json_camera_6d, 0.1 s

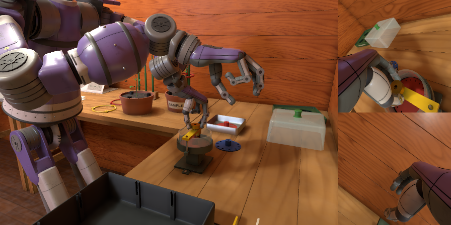R 161 -40 560, 45 88 14, 84 -37 -39, 40, tips 15 20 124, 24 74 125, 6 74 125, -10 40 66. L 88 38 846, 1 95 30, -90 13 -40, 27, tips 15 -23 124, 24 -65 126, 7 -66 126, -10 -41 66. Base. Camera 434, -1 -95 -30
{"right": {"position": [0.161, -0.040, 0.560], "rotation": [0.290, -0.292, 0.911, 0.842, -0.375, -0.388], "gripper": 0.040, "thumb": [0.015, 0.020, 0.124], "index": [0.024, 0.074, 0.125], "middle": [0.006, 0.074, 0.125], "ring": [-0.010, 0.040, 0.066]}, "left": {"position": [0.088, 0.038, 0.846], "rotation": [0.426, 0.267, -0.864, -0.905, 0.135, -0.405], "gripper": 0.027, "thumb": [0.015, -0.023, 0.124], "index": [0.024, -0.065, 0.126], "middle": [0.007, -0.066, 0.126], "ring": [-0.010, -0.041, 0.066]}, "base": [0.000, 0.000, 0.000]}

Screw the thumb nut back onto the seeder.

{"right": {"position": [0.161, -0.040, 0.560], "rotation": [0.290, -0.292, 0.911, 0.843, -0.374, -0.388], "gripper": 0.040, "thumb": [0.015, 0.019, 0.124], "index": [0.024, 0.074, 0.125], "middle": [0.006, 0.074, 0.125], "ring": [-0.010, 0.040, 0.066]}, "left": {"position": [0.086, 0.038, 0.846], "rotation": [0.411, 0.273, -0.870, -0.912, 0.123, -0.392], "gripper": 0.011, "thumb": [0.016, -0.031, 0.123], "index": [0.023, -0.060, 0.125], "middle": [0.007, -0.064, 0.125], "ring": [-0.010, -0.041, 0.065]}, "base": [0.000, 0.000, 0.000]}
